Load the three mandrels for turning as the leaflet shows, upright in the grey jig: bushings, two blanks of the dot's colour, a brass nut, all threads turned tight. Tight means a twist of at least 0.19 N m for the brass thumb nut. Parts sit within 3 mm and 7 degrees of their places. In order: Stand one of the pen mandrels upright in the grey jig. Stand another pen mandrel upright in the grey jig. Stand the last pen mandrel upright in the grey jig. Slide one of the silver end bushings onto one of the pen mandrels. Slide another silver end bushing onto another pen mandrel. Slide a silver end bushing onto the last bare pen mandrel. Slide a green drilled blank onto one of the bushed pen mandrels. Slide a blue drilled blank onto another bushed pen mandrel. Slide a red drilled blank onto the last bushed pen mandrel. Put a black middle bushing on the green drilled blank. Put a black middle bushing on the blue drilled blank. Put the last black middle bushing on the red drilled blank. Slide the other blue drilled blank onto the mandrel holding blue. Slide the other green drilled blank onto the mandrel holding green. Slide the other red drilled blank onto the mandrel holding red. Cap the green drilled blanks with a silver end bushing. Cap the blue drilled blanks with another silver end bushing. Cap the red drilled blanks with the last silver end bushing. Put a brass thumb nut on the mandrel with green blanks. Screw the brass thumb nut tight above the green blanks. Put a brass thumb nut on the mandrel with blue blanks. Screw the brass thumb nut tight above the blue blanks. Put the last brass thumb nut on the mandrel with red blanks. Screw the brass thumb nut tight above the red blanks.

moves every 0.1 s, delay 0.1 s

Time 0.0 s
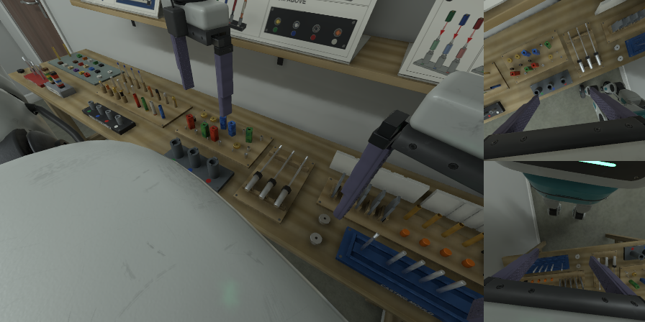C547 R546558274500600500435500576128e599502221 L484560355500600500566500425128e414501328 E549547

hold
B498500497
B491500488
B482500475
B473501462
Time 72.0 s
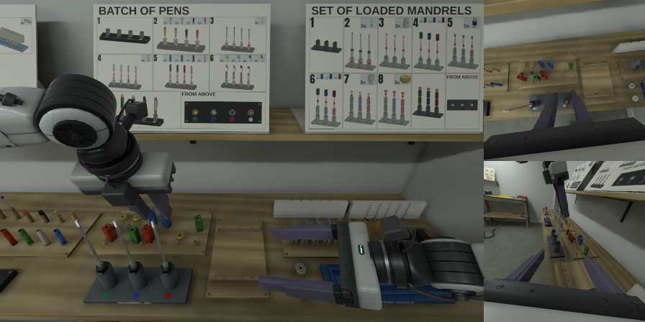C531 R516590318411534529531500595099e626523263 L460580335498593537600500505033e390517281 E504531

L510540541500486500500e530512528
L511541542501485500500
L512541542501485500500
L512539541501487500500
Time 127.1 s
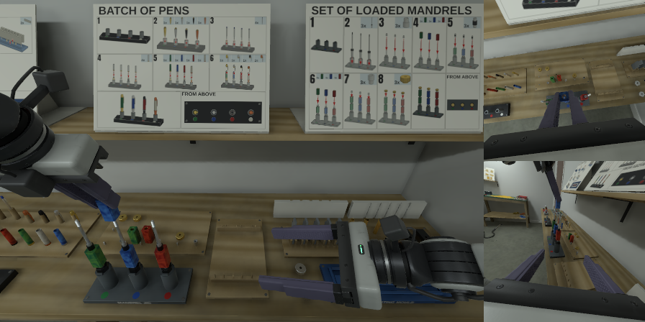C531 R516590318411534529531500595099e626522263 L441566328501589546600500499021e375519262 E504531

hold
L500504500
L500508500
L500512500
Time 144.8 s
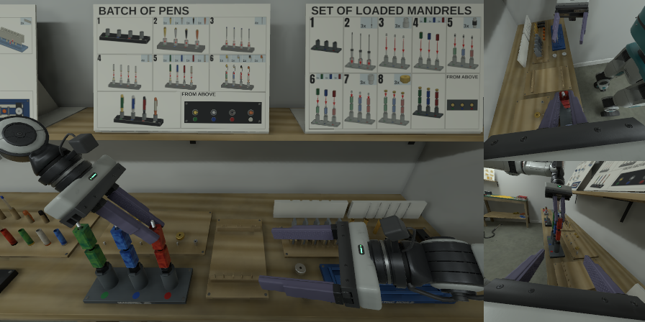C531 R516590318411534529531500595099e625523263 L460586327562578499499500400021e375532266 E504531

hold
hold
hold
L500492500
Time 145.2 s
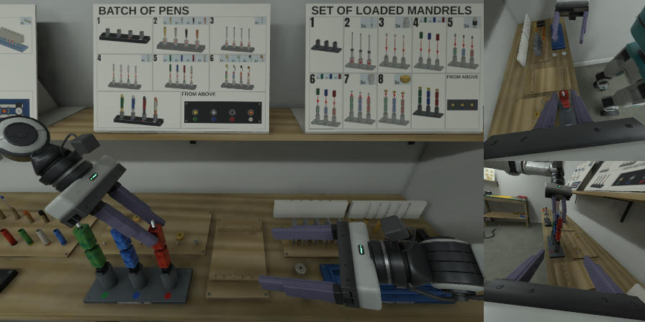C531 R516590318411534529531500595099e626523263 L460586327561579499499500400033e375532266 E504531

L500479500
L500471500
L500473500500499500500e501490499
L497481503499495501500
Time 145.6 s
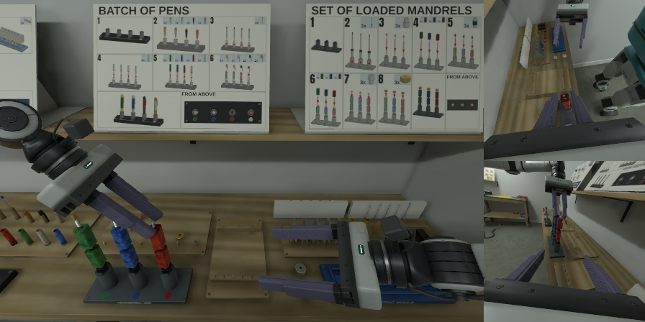C531 R516590318411534529531500595099e626523263 L460578327561579500499500400033e375530266 E504531

L491492508498490502500
L483502514497485504500
L474511521496479505500
L470517526495475506490
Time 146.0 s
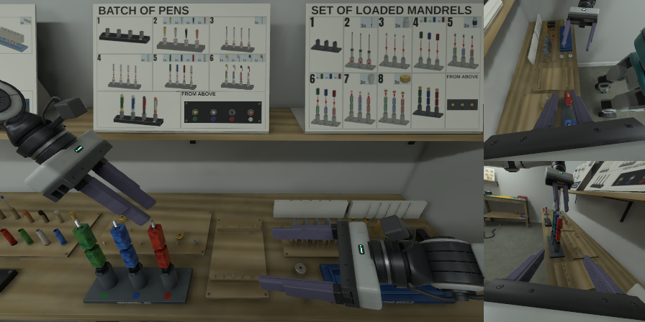C531 R516590318411534529531500595099e626522263 L456574330558581506514498401033e375528265 E504531

L469522527495474507500
L469526526495473507500
L470529524495473507500e502498503
L470532522495473507500e503498505
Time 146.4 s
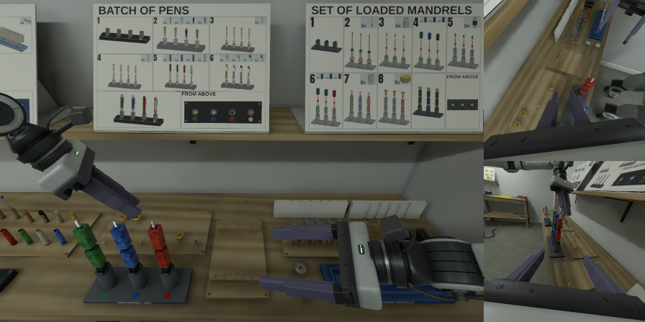C531 R516590318411534529531500595099e626522263 L443583341545587520551493414023e374529264 E504531

L470534521495473507500e505499509
L469538519495474507500
L468539517496475507500
L470537515496477507500
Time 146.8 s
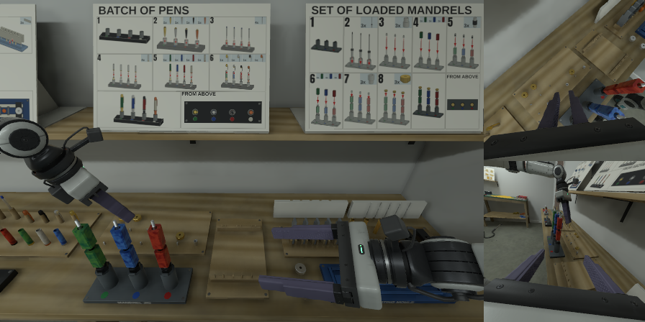C531 R516590318411534529531500595099e626522263 L432596350529592526578493438023e376528267 E504531

L472533512497481505500
L478527509498486504500
L485520505498489503500
L493511503499493502500e505498507
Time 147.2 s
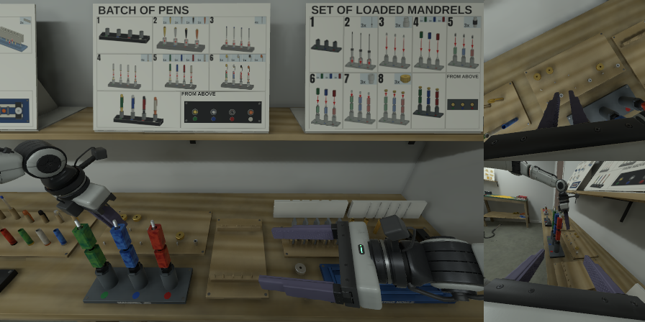C531 R516590318411534529531500595099e626522263 L418613356511596527595498467023e379531272 E504531

L497504501
hold
hold
L501500500
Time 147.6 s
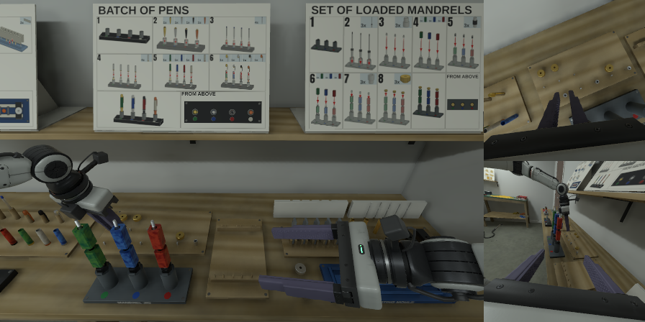C531 R516590318411534529531500595099e626522263 L416616357508596527596500473023e380530273 E504531

hold
hold
hold
L500510500
L500520500
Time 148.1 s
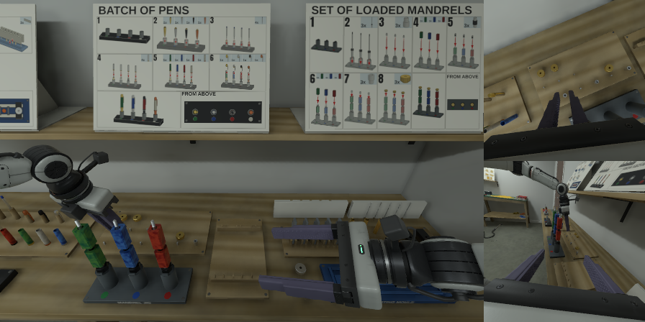C531 R516590318411534529531500595099e626522263 L416616357508596527596500473023e380530273 E504531

L500522500
L500520501
L500517500
L500514500500500500477
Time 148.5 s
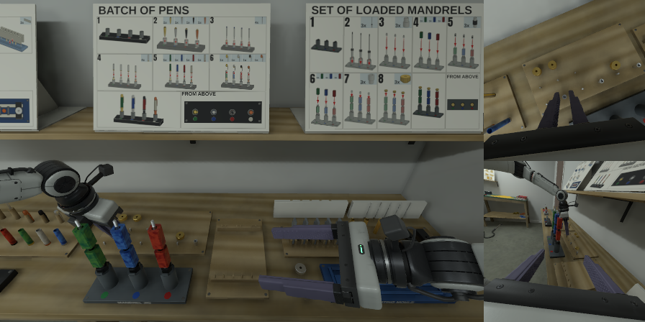C531 R516590318411534529531500595099e626522263 L416625357508596527596500473023e381533275 E504531

L500508500
L500502500
hold
hold
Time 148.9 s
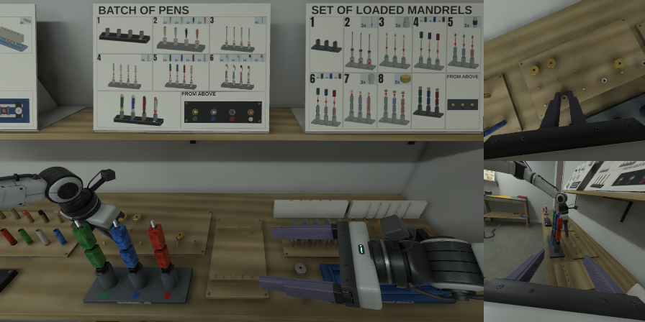C531 R516590318411534529531500595099e626522263 L416628357508596527596500473011e381535276 E504531

hold
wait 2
L500488499
L501474498
L502461491e493485488
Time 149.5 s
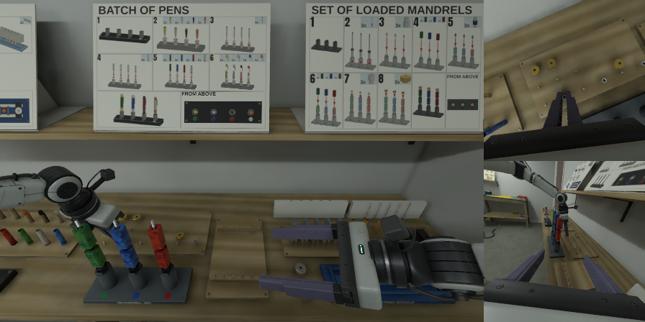C531 R516590318411534529531500595099e626522263 L416627357507596527596500473010e381534275 E504531

L502454484
L503450481
L504450479
L505450478
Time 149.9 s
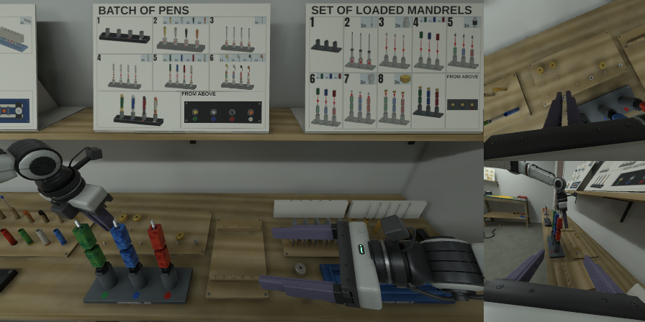C531 R516590318411534529531500595099e626522263 L417607351508596527596500473010e376529268 E504531

L506450477e493491483
L507451476e495489485
L507453475
L506458475
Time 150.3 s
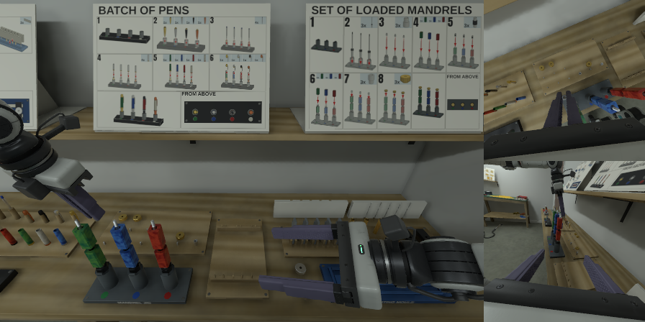C531 R516590318411534529531500595099e626522263 L420586341508596527596500473010e373525260 E504531

L505466476
L504479478
L503491482
L502498489
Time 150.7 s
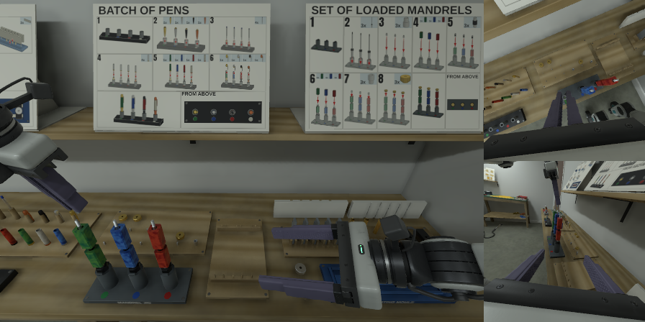C531 R516590318411534529531500595099e625522263 L422571331508596527596500473010e371524255 E504531

hold
hold
hold
hold
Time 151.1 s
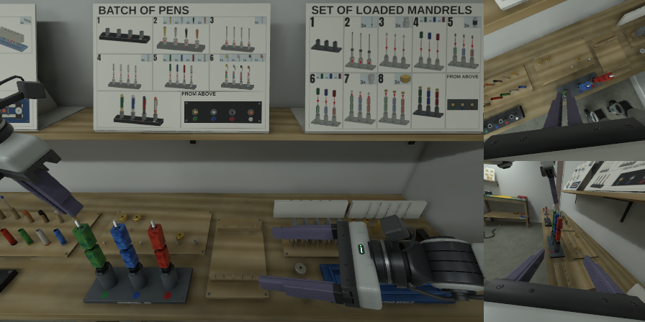C531 R516590318411534529531500595099e626522263 L422570328508596527596500473010e371524254 E504531

L499503500
L499506499
L500508499
L500508500
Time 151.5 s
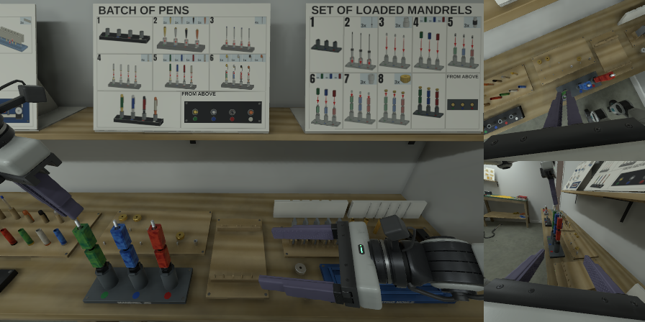C531 R516590318411534529531500595099e626522263 L422572328508596527596500473010e371525254 E504531

hold
L500502500
hold
hold
L500507500
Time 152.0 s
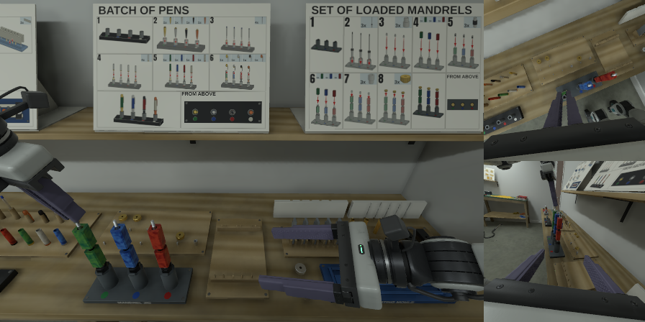C531 R516590318411534529531500595099e626522263 L422574328508596527596500473010e370526253 E504531

L500514500
L500515500
L500512500
L500507500
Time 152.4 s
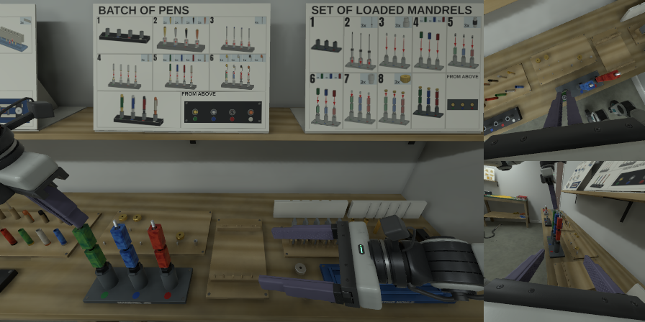C531 R516590318411534529531500595099e626522263 L422578328508596526596500473010e370527253 E504531

hold
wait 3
L500500500500500500512
hold
hold
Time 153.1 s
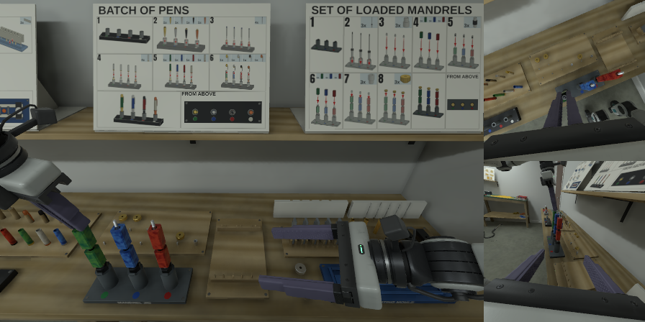C531 R516590318411534529531500595099e626522263 L422580328508596527596500473010e370528253 E504531

hold
L500494500
L500483500
L503480505500498500500e505487507
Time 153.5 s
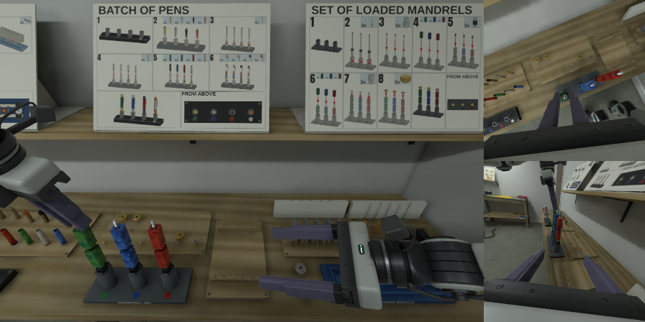C531 R516590318411534529531500595099e626522263 L422578328508596526596500473022e370528253 E504531

L508487513500495500500e508483513
L517500522500492500500
L528513528500490500500
L536524530501488500500
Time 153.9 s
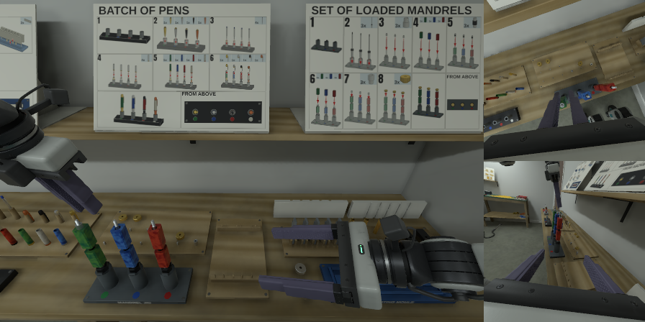C531 R516590318411534530531500595099e626522263 L426574333506596527598500480022e373521259 E504531

L540531527501487500500
L542536523501487500500e534491541
L543538521501487500500
L542540519501488500500
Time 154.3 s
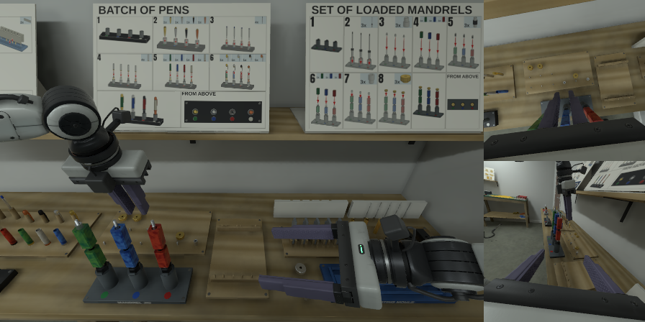C531 R516590318411534530531500595099e626522263 L445589346499596527600501501022e386516277 E504531

L541542517501488499500
L539541515501489499500
L535537513500491499500e538513527
L527531511500493499500
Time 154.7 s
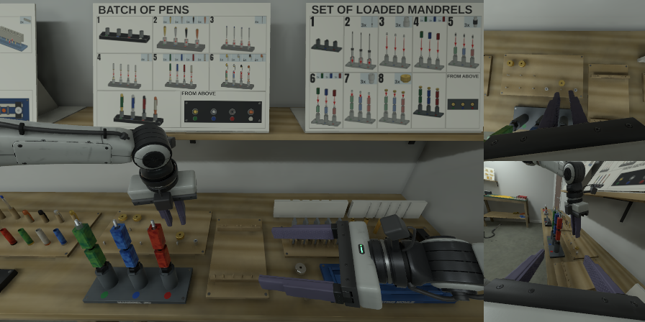C531 R516589318411534530531500595099e626522263 L463606353494596527598501519022e404519293 E504531

L518525509501495499500
L510516506501497500500
L504507502
L501501500
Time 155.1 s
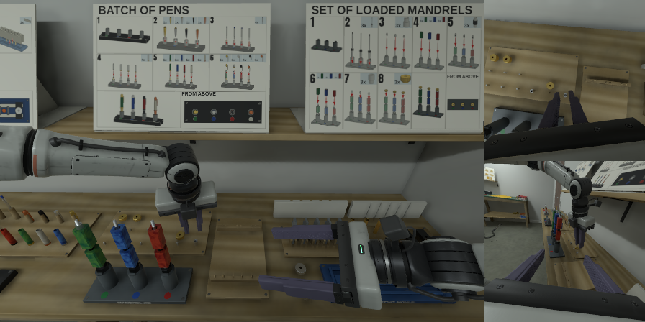C531 R516590318411534530531500595099e626522263 L470616356493596526597501525022e415524300 E504531

hold
hold
hold
L500510500
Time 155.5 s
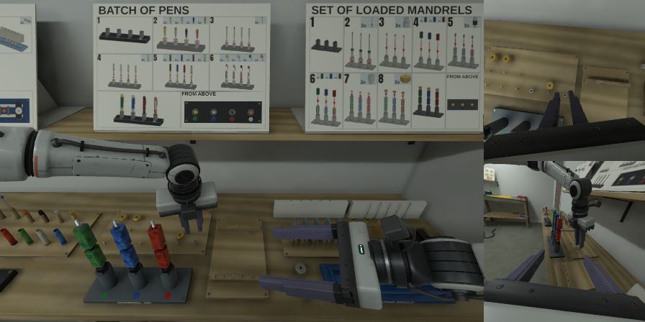C531 R516590318411534529531500595099e626522263 L470616356493596527597500525022e415524300 E504531

L500519500
L500523500
L500520500
L500517500e503507502
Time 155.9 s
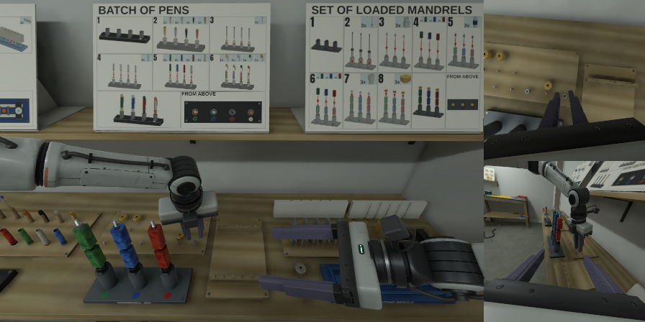C531 R516590318411534529531500595099e626522263 L470622356493596527597500525022e416528301 E504531

L500514500500500499478e504503502
L500508500e501504501
Le499503500
hold
